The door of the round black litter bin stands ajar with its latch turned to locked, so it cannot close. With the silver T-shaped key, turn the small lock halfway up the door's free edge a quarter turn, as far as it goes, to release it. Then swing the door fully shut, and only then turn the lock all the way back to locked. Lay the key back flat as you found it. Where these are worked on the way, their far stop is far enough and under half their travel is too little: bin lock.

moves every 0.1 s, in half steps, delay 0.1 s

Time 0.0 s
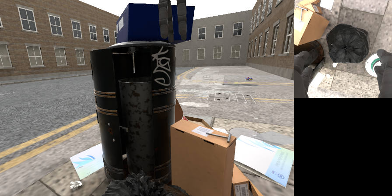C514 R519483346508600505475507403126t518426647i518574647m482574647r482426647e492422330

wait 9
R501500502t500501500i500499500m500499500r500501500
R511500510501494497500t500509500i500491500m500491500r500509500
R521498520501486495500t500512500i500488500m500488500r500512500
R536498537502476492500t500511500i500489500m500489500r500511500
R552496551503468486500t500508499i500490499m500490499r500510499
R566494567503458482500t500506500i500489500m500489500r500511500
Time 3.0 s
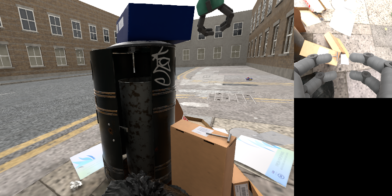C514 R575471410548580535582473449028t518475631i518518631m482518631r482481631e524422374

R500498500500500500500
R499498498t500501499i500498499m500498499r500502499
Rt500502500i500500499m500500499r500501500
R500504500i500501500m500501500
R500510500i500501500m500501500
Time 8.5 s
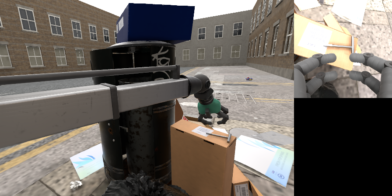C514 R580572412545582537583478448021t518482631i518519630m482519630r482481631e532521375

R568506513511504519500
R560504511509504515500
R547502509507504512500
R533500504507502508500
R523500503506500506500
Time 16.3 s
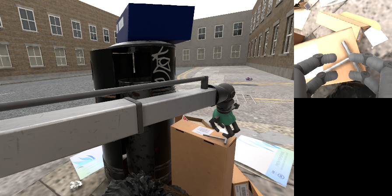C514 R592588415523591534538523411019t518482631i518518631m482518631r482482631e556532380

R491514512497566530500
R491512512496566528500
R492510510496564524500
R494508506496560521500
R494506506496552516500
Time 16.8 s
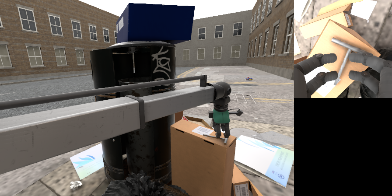C514 R589591418515597519473523406019t518482631i518518631m482518631r482482631e559532391

R494504506496542512500
R496502505495530508500
R499502503498518504500
R498502501499508503500
hold
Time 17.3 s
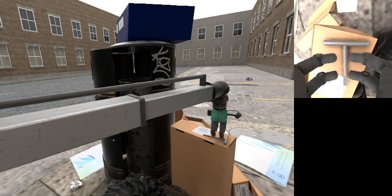C514 R588592418511599512444517419019t518482631i518518631m482518631r482482631e561532396

hold
hold
R500504500
R500516500e500516500
R500532500e500532500
R501538502e500538500
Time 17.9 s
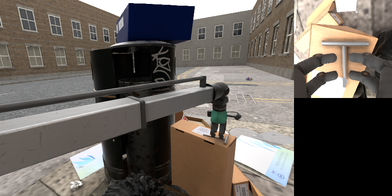C514 R588595418511599512444516419019t518482631i518518631m482518631r482482631e561533397

R501530502e500530500
R500514500e500514500
hold
Rm500502502
hold
Ri500502502m500503503
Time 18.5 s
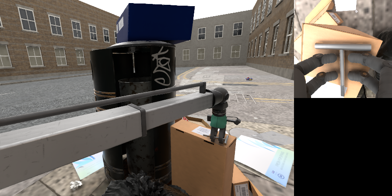C514 R588600418511599512444516419018t518483631i518516630m482516629r482482631e561539397

Rt500503500i500498501m500499502r500504500
Rt500505500i500496501m500497502r500505500
Rt500505500i500496501m500497501r500505500
Rt500504500i500496501m500496501r500505500
Rt500503500i500496500m500496501r500505500
Rt500503500i500495500r500505500
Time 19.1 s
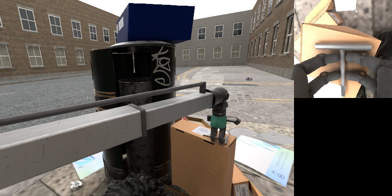C514 R588600418511599512444516419007t518488631i518511630m482512629r482488631e561539397

Rt500499500i500498501m500499501r500501500
Rt500501498i500496498m500497499r500505497
Rt500504496i500493495m500493496r500509494
Rt500508495i500489493m500489494r500513492
Rt500507496i500491494m500490494r500511493
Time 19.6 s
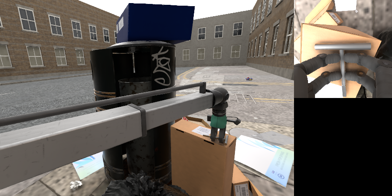C514 R588600418511599512444516419003t518489629i518509629m482510629r482490630e561539397

Rt500506497i500491494
Ri500490494m500490494
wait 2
R500498500
R500486500e497486499
R500472500e499472498
R500466500e499466498
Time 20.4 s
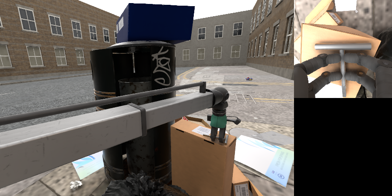C514 R588599418511599512444516419003t518490629i518509630m482510629r482491630e561538397

R500474500e500476500
hold
hold
hold
hold
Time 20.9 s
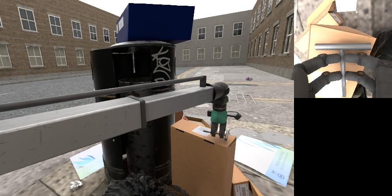C514 R588594418511599512444516419003t518490629i518509630m482510629r482491630e561533397

R490500503500492496500
R478498511501480490500
R462494518502466485500
R451494523502452480500
R433490529499438475500
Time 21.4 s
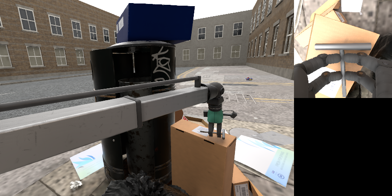C514 R584593421515598515458520411003t518490629i518509630m482510629r482491630e554533397

R422488533498430469500m500489493r500510494
R416484532495426465500
R414484528491424466500
R413484527488426465500
R413486527487426466500
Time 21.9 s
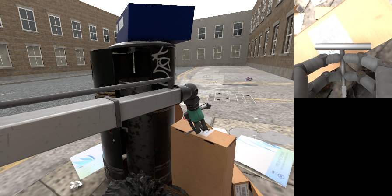C514 R563590430529592526528518406003t518490629i518509630m482510629r482491630e526533397

R412486525484426465500
R413486522483426464500
R413488518481428465500
R412490516479428466500
R412492513477428465500t500505498r500510495
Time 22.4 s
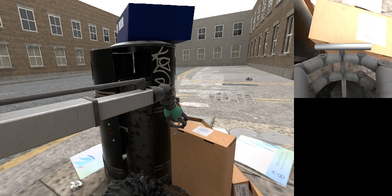C514 R539586436537585536584486447003t518490629i518509630m482510629r482491630e498533396

R412492513474428464500
R411496511472430465500
R412498509471430468500
R414500508471428468500
R414500505470428469500
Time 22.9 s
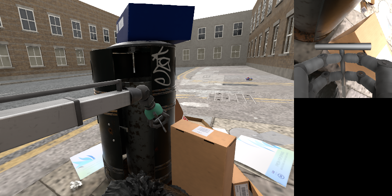C514 R514584440538583541586452517003t518490630i518509630m482510629r482491630e474533396

R415504502468430470500
R417506501468430470500
R416510499466428471500
R418510496467428473500
R420512495467428476500
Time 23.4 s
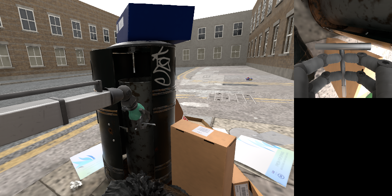C514 R490585441534585540537448577003t518490630i518509630m482510629r482491630e455533395

R420514492465428477500
R422514491464428479500
R423514488464428482500
R425516487463428485500
R425516484462426488500
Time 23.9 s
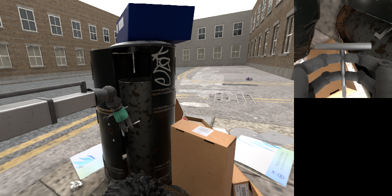C514 R468589438527591532466477591003t518490630i518509630m482510629r482491630e438533397

R426516482463426489500
R428514481464426494500
R433512477463430497500
R438510479465434500500
R448506480471444501500i500489493m500488492
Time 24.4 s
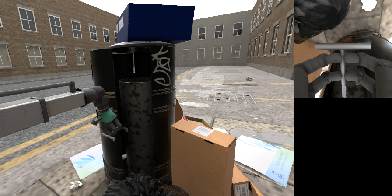C514 R447593433518597515414509550003t518490630i518509630m482510629r482491630e425533401

R459504483476456503500
R471502487483468503500
R481502492490480503500
R491500496494490501500
hold
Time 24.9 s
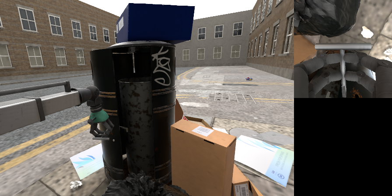C514 R437594428513599501401513511003t518490630i518509630m482510629r482491630e419533404

hold
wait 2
R500502500
R500510500e500510500
R500526500e500526500
R500542500e500538500
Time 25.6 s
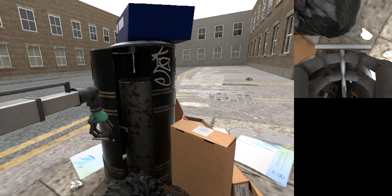C514 R436595428513599500401513510003t518490630i518509630m482510629r482491630e419534405

R500552500e502544499
R500554500e503544501
R500552500e501542502
R500546500e498542501
R500530500e497530499
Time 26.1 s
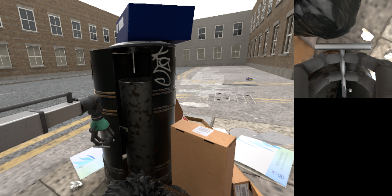C514 R436607428513599500401512510003t518490630i518509630m482510629r482491630e419546405

hold
hold
hold
hold
R491500517500506500500
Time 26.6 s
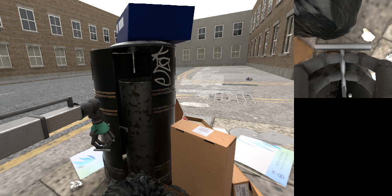C514 R436611428513599500401513510003t518490630i518509630m482510629r482491630e419550405

R481500535500516500500
R471500557499524498500
R465500570496530498500t500504498i500489492m500488491r500509496
R463500571497530499500
R468500563499528498500
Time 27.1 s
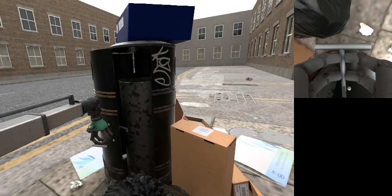C514 R431611439514599497405514526003t518490630i518509630m482510629r482491630e414550418

R474500553499522498500
R481500542500518500500
R485500530500512500500
R491500520500508500500
hold
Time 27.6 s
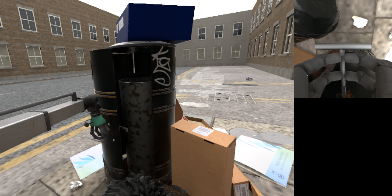C514 R424611453514599493412516544003t518490630i518509630m482510629r482490630e408550433

R498500501
R500500500
hold
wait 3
R500500500499500498500
R501500502
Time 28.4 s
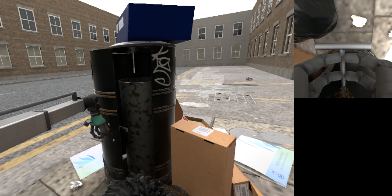C514 R424611454514599493412515546003t518490630i518509630m482510629r482490630e408550434

R502500508
R504500511
R506500510
R505500509
R504500507
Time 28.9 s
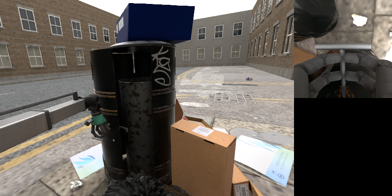C514 R425610456514599493413516546003t518490630i518509630m482510629r482490630e409550436

R503500505
R502500503
hold
R501500502
R502500503
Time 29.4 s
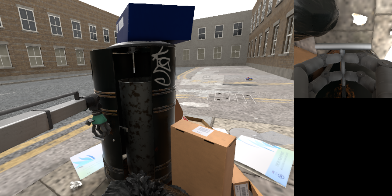C514 R425610457514599493413516546003t518490630i518509630m482510629r482490630e409550438

R500500504
R501500506
R504500507
R505500509
R505500509
